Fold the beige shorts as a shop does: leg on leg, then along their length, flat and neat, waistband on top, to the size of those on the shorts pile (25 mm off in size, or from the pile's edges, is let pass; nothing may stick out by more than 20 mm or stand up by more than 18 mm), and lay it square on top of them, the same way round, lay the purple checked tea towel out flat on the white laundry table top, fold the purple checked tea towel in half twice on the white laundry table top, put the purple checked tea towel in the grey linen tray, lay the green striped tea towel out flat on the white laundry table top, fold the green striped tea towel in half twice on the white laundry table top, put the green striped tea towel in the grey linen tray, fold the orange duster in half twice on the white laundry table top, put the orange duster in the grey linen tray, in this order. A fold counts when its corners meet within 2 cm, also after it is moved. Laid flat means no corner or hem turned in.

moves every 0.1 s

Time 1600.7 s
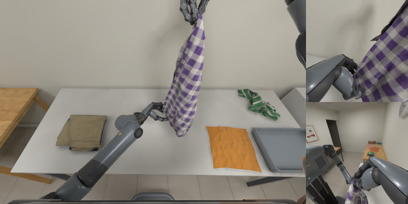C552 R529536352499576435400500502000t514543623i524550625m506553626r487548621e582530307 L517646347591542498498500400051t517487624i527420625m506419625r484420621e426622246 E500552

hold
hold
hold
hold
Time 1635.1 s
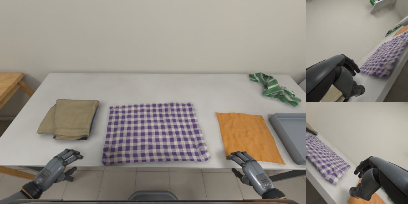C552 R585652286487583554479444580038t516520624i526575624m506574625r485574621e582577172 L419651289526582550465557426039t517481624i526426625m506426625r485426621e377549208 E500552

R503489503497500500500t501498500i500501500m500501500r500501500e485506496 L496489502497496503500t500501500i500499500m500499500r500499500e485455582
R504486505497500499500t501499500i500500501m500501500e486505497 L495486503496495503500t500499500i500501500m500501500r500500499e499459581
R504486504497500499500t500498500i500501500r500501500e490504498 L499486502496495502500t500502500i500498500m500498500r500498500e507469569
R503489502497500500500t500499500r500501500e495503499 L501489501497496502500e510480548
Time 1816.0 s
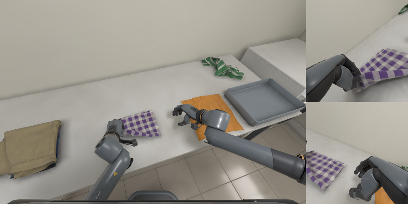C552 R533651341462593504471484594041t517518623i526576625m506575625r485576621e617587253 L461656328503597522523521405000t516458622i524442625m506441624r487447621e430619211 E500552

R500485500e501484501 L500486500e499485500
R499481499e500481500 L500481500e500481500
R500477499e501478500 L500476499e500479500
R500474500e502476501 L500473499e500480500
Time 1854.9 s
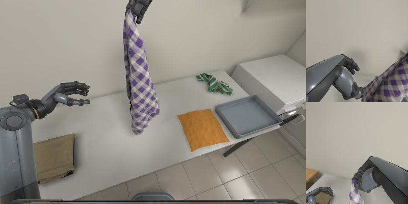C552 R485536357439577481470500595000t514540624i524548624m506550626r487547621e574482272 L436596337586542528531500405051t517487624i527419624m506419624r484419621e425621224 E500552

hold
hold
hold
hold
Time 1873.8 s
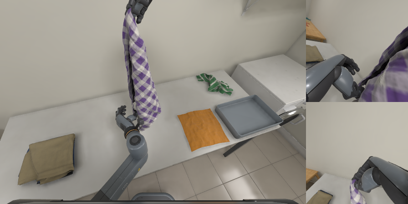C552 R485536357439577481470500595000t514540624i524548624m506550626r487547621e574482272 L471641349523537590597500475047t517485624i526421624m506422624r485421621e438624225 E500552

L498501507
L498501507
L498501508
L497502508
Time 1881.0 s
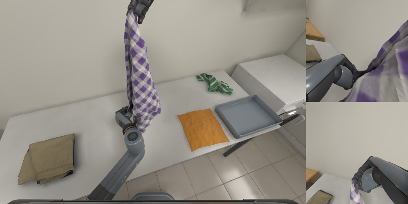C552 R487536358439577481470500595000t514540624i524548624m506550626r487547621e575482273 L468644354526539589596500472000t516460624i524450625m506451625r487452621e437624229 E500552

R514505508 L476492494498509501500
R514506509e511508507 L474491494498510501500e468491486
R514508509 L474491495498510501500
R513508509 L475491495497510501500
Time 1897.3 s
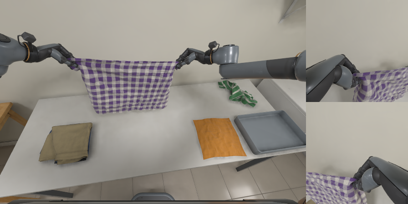C552 R532602391419556486483500599000t514539624i524547624m506551626r487547621e601538297 L419587372560579510516500401000t515457623i524449625m506450626r487452621e382525259 E500552

R528500494500504500500 L525500512501505500500e512491519 B500500522
R526500494500504500500 L524499512501505500500 B500500521
R526500493500504500500 L523500511500504500500 B500500520
R525499493500504500500 L523500510500504500500 B500500520
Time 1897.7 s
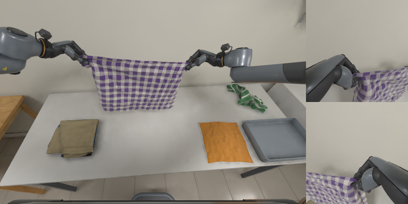C552 R544602388418557492490500599000t514539624i524547624m506551626r487547621e606536291 L429587377561579506509500400000t515457623i524449625m506450626r487452621e387522267 E500552

R523500493500504500500 L521500509500503500500e512495516 B500500518
R521500493500504500500 L521499509500503500500 B500500516
R520500493500503500500 L520499508500504501500 B500500514
R520499494500503500500 L519500507 B500500512
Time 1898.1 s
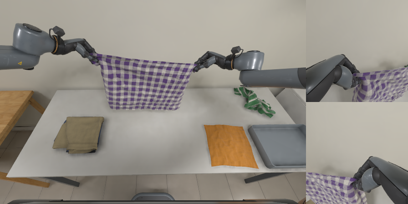C552 R553602385418557496496500600000t514539624i524547624m506550626r487547621e611536285 L438587381561579502503500400000t515457623i524449625m506450626r487452621e392520274 E500552

R516500495500503500500 L515500506501502500500 B500500509
R514500495500502500500 L513500505501503500500 B500500506
R511499496500501500500 L510500503500502500500 B500500504
R508500496500501500500 L508499503500501500500
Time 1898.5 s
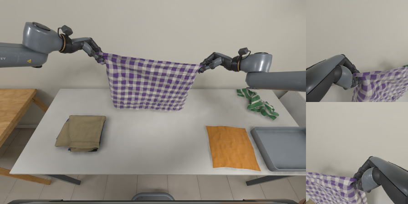C552 R559602383418557499499500600000t514539624i524548624m506550626r487547621e614535282 L444587383561579500500501400000t515457623i524449625m506450626r487452621e395521277 E500552

R506500497500501500500 L506499502500501500500
R505500498 L504500501
R504500499500501500500 L503500501
hold
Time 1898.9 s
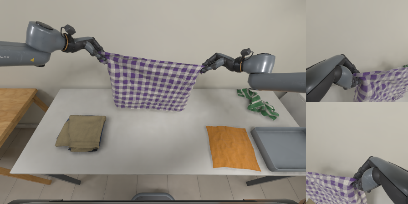C552 R561602383418557500500500600000t514539624i524548624m506550626r487547621e614535281 L446587384561579500499501400000t515457623i524449625m506450626r487452621e396521278 E500552

hold
hold
hold
hold
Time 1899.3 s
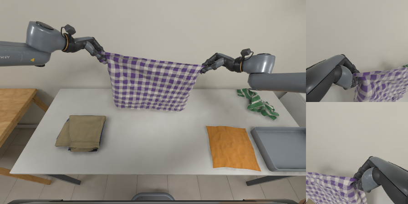C552 R561602383418557500500500600000t514539624i524548624m506550626r487547621e615535280 L446587384561579500499501400000t515457623i524449625m506450626r487452621e396521278 E500552

hold
hold
hold
hold
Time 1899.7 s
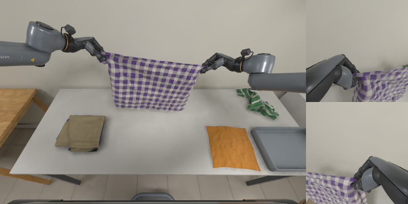C552 R561602383418557500500500600000t514539624i524548624m506550626r487547621e614535280 L446587384561579500499501400000t515457623i524449625m506450626r487452621e396521278 E500552

hold
hold
R499506498500500501500 L502494499
R498513497 L504488497500500501500
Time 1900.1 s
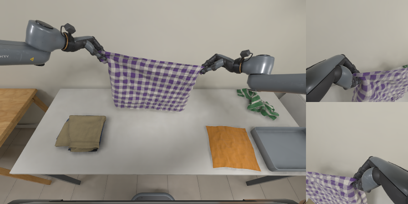C552 R560604382417556500500500600000t514539624i524547624m506550626r487547621e615536280 L446585383561579500499500400000t515457623i524449625m506450626r487452621e396520278 E500552

R495520496500500502500 L505482495500500502500e507482495
R494525495500500503500 L507478494500500503500e509479494
R493527494500500504500 L510477494
R494527495500501504500 L511479495499500502500
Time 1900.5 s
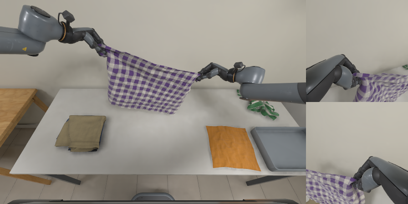C552 R557615380415552500500500600000t514539624i524547624m506550626r487547621e614543282 L449576381558581500500500400000t515457623i524449625m506450626r487452621e398512275 E500552

R492526496500501505500 L511481496
R490526496500500506500 L512482497
R488527496500500507500 L512484496
R488526497500500507500 L512485496
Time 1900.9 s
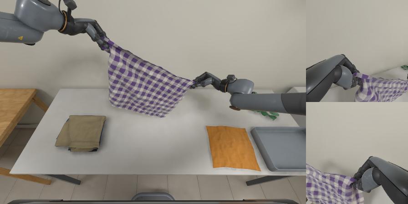C552 R553626379410544500500500600000t514539624i523547624m506550626r487547621e613553284 L455569379557582500500500400000t515457623i524449625m506450626r487452621e402507273 E500552

R488523497500500507500 L512487497e502496498
R489519497500501506500 L511489498e500499499
R492514498500501504500 L508492499e500499500
R494509499500500503500 L506495499
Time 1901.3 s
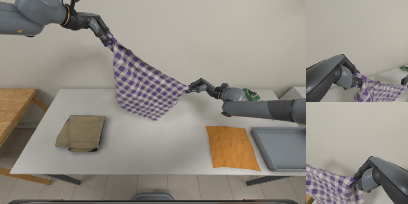C552 R548634378407537501501500600000t514539624i523547624m506550626r487547621e610561286 L459565379557582499500500400000t515457623i524449625m506450626r487452621e403506273 E500552

R497505500 L503498499
R499502500
hold
hold
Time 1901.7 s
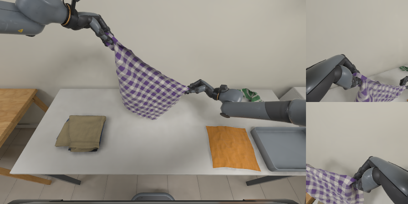C552 R548635378407536501501500600000t514539624i523547624m506550626r487547621e610563287 L460565379557582499500500400000t515457623i524449625m506450626r487452621e403505273 E500552

R500499499
hold
L499499500
hold
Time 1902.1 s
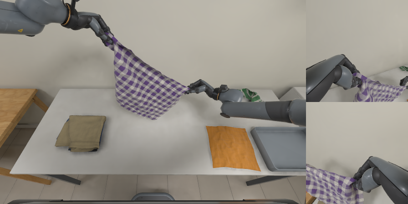C552 R548635378407536501501500600000t514539624i523547624m506550626r487547621e610563287 L459565379557582499500500400000t515457623i524449625m506450626r487452621e403505273 E500552

L499500499
L499500499
hold
hold
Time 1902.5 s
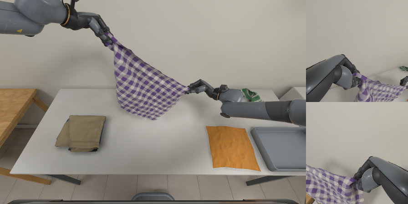C552 R548635378407536501501500600000t514539624i523547624m506550626r487547621e610563287 L459565378557582499500500400000t515457623i524449625m506450626r487452621e403505272 E500552

hold
hold
hold
hold
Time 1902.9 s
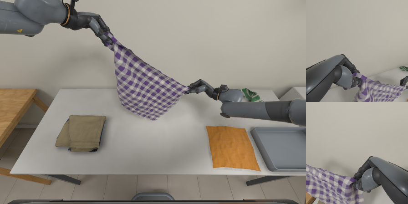C552 R548635378407536501501500600000t514539624i523547624m506550626r487547621e610563287 L459565378557582499500500400000t515457623i524449625m506450626r487452621e403505272 E500552

hold
hold
hold
hold
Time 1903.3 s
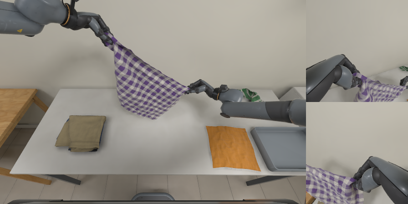C552 R548635378407536501501500600000t514539624i523547624m506550626r487547621e610563287 L459565378557582499500500400000t515457623i524449625m506450626r487452621e403505272 E500552

hold
hold
hold
hold
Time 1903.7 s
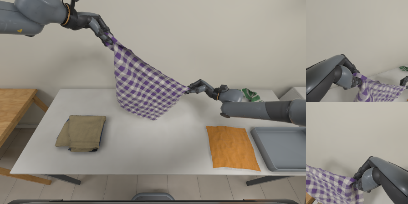C552 R548635378407536501501500600000t514539624i523547624m506550626r487547621e610563287 L459565378557582499500500400000t515457623i524449625m506450626r487452621e403505272 E500552

hold
hold
hold
hold
hold
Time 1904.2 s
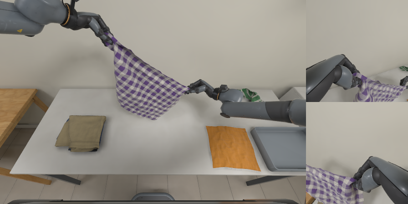C552 R548635378407536501501500600000t514539624i523547624m506550626r487547621e610563287 L459565378557582499500500400000t515457623i524449625m506450626r487452621e403505272 E500552

hold
hold
hold
hold
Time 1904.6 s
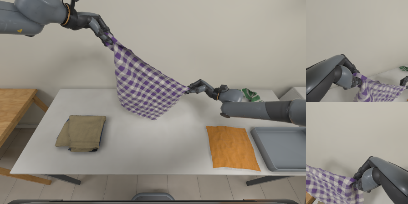C552 R548635378407536501501500600000t514539624i523547624m506550626r487547621e610563287 L459565378557582499500500400000t515457623i524449625m506450626r487452621e403505272 E500552

hold
hold
hold
hold
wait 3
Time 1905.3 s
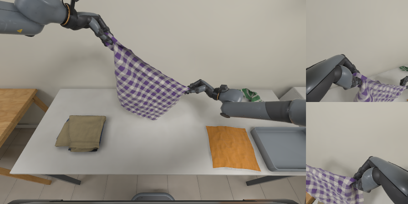C552 R548635378407536501501500600000t514539624i523547624m506550626r487547621e610563287 L459565378557582499500500400000t515457623i524449625m506450626r487452621e403505272 E500552

hold
hold
hold
hold
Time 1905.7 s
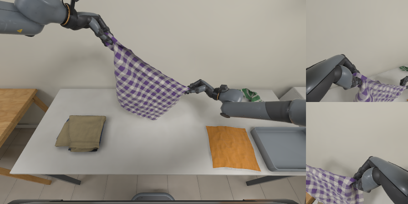C552 R548635378407536501501500600000t514539624i523547624m506550626r487547621e610563287 L459565378557582499500500400000t515457623i524449625m506450626r487452621e403505272 E500552

hold
hold
hold
R500497495 L497500495
R501493490500500499500 L494500490
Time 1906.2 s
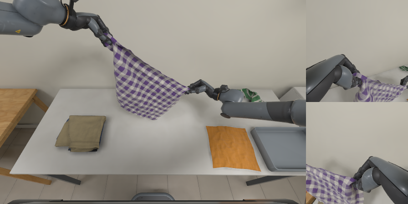C552 R548634376407536500501500600000t514539624i523547624m506550626r487547621e610562286 L458565377557582499500499400000t515457623i524449625m506450626r487452621e402505271 E500552

R502489484500500497500 L491500484501500499500
R502485480500500496500 L489500479501500498500
R502484478500500496500 L487501477
R502483479500500497500 L488502478500501499500
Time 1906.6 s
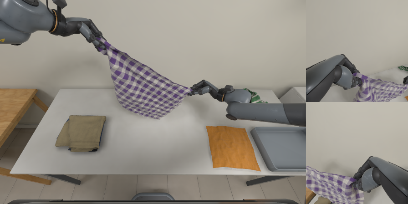C552 R549628368409542501501500600000t514539624i523547624m506550626r487547621e617556279 L454565369559581500500501400000t515457623i524449625m506450626r487452621e396506264 E500552

R503484480500499497500 L489503480500501498500
R503484481500499497500 L490504482e490502482
R502483482500500497500 L491505482499500499500e494499482
R502483481500500496500e507481482 L491504481499500499500e493501482
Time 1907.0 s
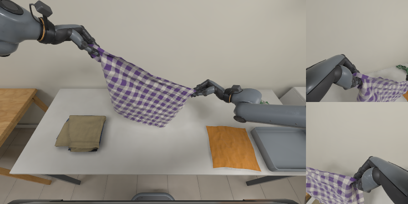C552 R550620359411546501501500600000t514539624i523547624m506550626r487547621e622548270 L449567360561579500499500400000t515457623i524449625m506450626r487452621e390507256 E500552

R503483481500500496500 L491504481500500499500e492502483
R502481482500499497500 L491505482500500498500e492502483
R502481482500499497500 L491506483e493503484
R502482483500500496500 L493506483500501499500e495502484
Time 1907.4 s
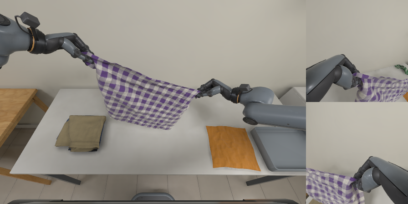C552 R552613352414551501501500600000t514539624i524547624m506551626r487547621e624540261 L446569353563578500499501400000t515457623i524450625m506450626r487452621e387509248 E500552

R502482484500500496500 L494506484500501499500e497501484
R502482485500500497500 L495506484500500498500e498500485
R502481484500499496500 L495507484499500498500e497501486
R502481484500499495500 L495508485499500497500e496503487
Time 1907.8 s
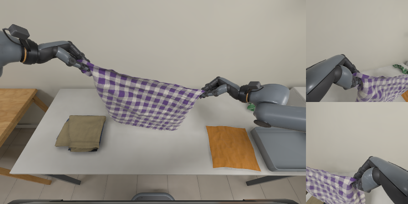C552 R553604345418557501501500600000t514540624i524548624m506551626r487547621e625534251 L444572346566576500499500400000t515457623i524450625m506450626r487452621e385509242 E500552

R502480485500500495500 L495510485500500497500
R501479486500500495500 L495511485500500497500
R501479486500499495500 L496513486500500496500
R502479486500499496500 L496514486500500497500
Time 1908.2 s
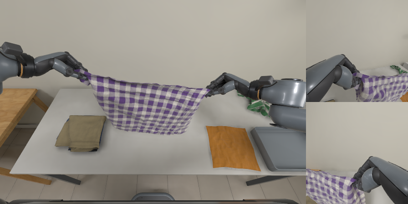C552 R554595339423563501501499600000t514540624i524548624m506551626r487547621e625529241 L442577339570572500499501400000t515458623i524450625m506450626r487452621e383512236 E500552

R502479486499500496500 L496514487499500497500
R503479487499500495500 L497514487499500497500
R502481489500499495500 L498514488500500497500
R501483491500499496500 L498512491500500498500
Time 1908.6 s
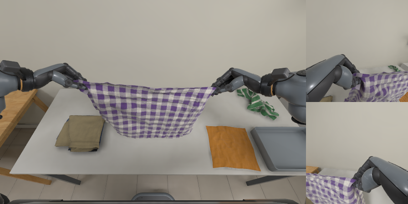C552 R555587333427569501501499600000t514540624i524548624m506551626r487547621e622524233 L441583334573568500499501400000t515458623i524450625m506450626r487452621e382514233 E500552

R501487493499499497500 L498509493500500498500
R501491495 L499507495
R501495498500500499500
hold
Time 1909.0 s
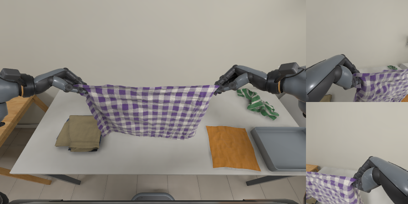C552 R555583332429571501501500600000t514540624i524548624m506551626r487547621e620520229 L441585332574567500499501400000t515458623i524450625m506450626r487452621e382516232 E500552

hold
L500500500
hold
hold
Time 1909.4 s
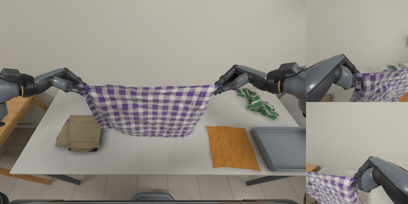C552 R555583332429571501501500600000t514540624i524548624m506551626r487547621e620520229 L441585332574567500499501400000t515458623i524450625m506450626r487452621e382516232 E500552

R499500500
hold
hold
hold
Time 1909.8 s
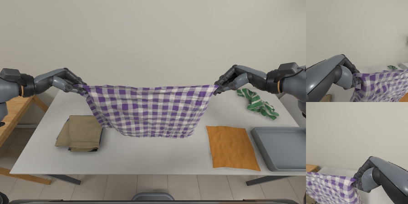C552 R555583332429571501501500600000t514540624i524548624m506551626r487547621e620520229 L441585332574567500499501400000t515458623i524450625m506450626r487452621e382516232 E500552

hold
hold
R500501505 L500501505
R501503511 L501503512
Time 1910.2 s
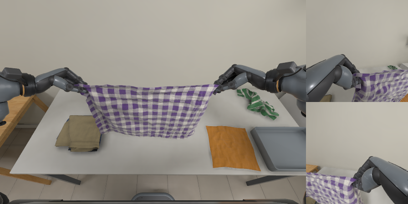C552 R555584333429571501501500600000t514540624i524548624m506551626r487547621e621521231 L441586334574567500499501400000t515458623i524450625m506450626r487452621e381516233 E500552

R502505519 L501505519
R503507525 L502507524
R503508526 L502507527
R503507525 L502506526
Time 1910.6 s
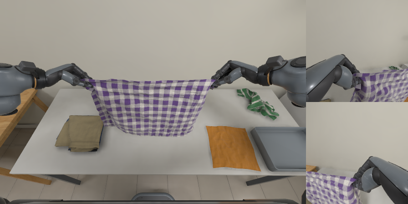C552 R556587343429571500501500600000t514540624i524548624m506551626r487547621e623526239 L442589344574567499499500400000t515458623i524450625m506450626r487452621e377524241 E500552

R503506524 L502506525
R502505523 L501506524501500501500
R502506524 L501506524
R503506525e500512522 L502507525
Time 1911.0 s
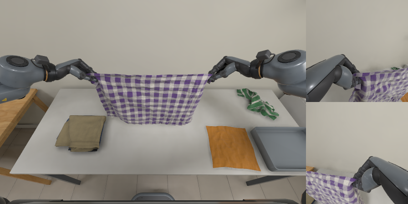C552 R557590354429571500500500600000t514540624i524548624m506551626r487547621e625533250 L443592355573568500499501400000t515458623i524450625m506450626r487452621e374538251 E500552

R503507525e499510521 L502507526
R503506525e498510521 L502507525499499501500e503511523
R504507524 L502506524e505505523
R503506524 L503505524e505507522
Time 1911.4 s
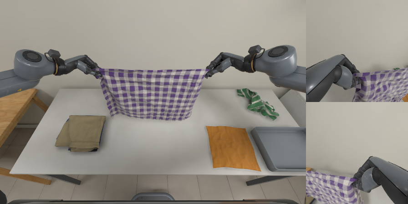C552 R559593365429571500500500600000t514540624i524548624m506551626r487547621e624538259 L444595366573569499499500400000t515458623i524450625m506450626r487452621e375544260 E500552

R503506524 L502506524e506509522
R503506524 L501507524501500501500e507507521
R503507525 L501507525
R503507525 L502506525
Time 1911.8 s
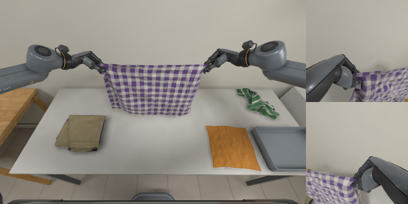C552 R560595376429571500500500600000t514540624i524548624m506551626r487547621e622543268 L445597377572569499499500400000t515458623i524450625m506450626r487452621e378547271 E500552

R503506525 L502506525500499501500e509504522
R503506524 L501507524e510500522
R503505521 L501505522e510501521
R502505518 L501506518e509502518
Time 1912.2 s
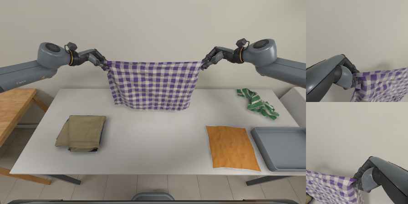C552 R561599386429571500500500600000t514540624i524548624m506551626r487547621e618548277 L446601388571570499499500400000t515458623i524450625m506450626r487452621e383550280 E500552

R502503514 L501503513500500501500
R501503509 L500502509
hold
hold
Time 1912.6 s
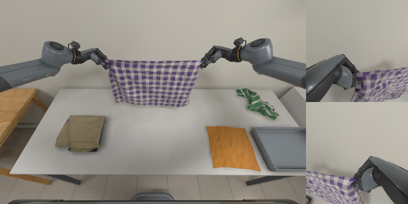C552 R561600390429571500500500600000t514540624i524548624m506551626r487547621e616550281 L446602391571571499499500400000t515458623i524450625m506450626r487452621e386551284 E500552

L500499499
hold
hold
hold
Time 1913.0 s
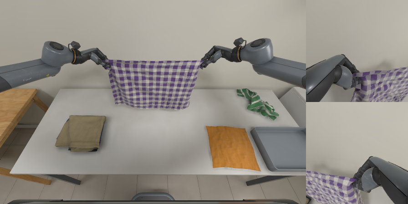C552 R561600390429571501501500600000t514540624i524548624m506551626r487547621e616550281 L446602391571571499499500400000t515458623i524450625m506450626r487452621e386551284 E500552

hold
hold
hold
hold
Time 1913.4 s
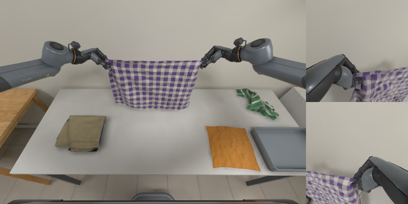C552 R561600390429571501501500600000t514540624i524548624m506551626r487547621e616550281 L446602391571571499499500400000t515458623i524450625m506450626r487452621e386551284 E500552

hold
hold
hold
hold
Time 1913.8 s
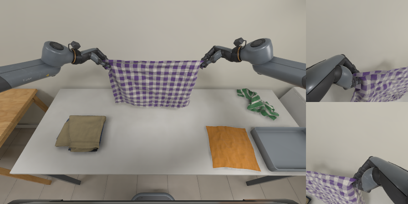C552 R561600390429571501501500600000t514540624i524548624m506551626r487547621e616550281 L446602391571571499499500400000t515458623i524450625m506450626r487452621e386551284 E500552

hold
hold
hold
hold
